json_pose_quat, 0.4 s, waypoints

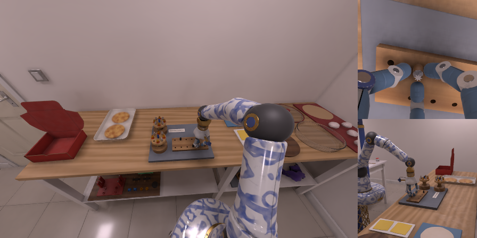R 512 106 59, 1 0 -100, 10 99 0, 19, tips 0 -18 146, 15 9 147, -15 8 147. Base. Camera 23 164 686, 74 11 -66, 15 -99 0
{"arm": {"position": [0.512, 0.106, 0.059], "rotation": [0.006, 0.052, 0.999, 0.001], "gripper": 0.019, "thumb": [0.000, -0.018, 0.146], "index": [0.015, 0.009, 0.147], "middle": [-0.015, 0.008, 0.147]}, "base": [0.000, 0.000, 0.000]}

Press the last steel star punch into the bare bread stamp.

{"arm": {"position": [0.512, 0.106, 0.053], "rotation": [0.007, 0.052, 0.999, 0.001], "gripper": 0.000, "thumb": [0.000, -0.011, 0.146], "index": [0.007, 0.004, 0.147], "middle": [-0.007, 0.004, 0.147]}}
